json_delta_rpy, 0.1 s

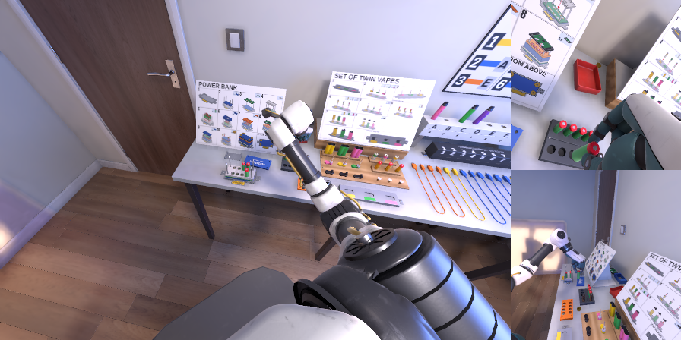R 464 -473 159, 1 0 -100, 53 -85 1, 4, tips 15 33 124, 16 58 125, 7 45 63, -10 42 56, -22 42 51. Base. Head -32 47. Camera 76 -47 646, 55 -36 -75, -53 -85 2

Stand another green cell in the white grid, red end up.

{"arm": {"position": {"x": 6.2, "y": 17.5, "z": 0.6}, "rotation": {"roll": -0.1, "pitch": 0.1, "yaw": 4.1}, "grip": 0.00}}
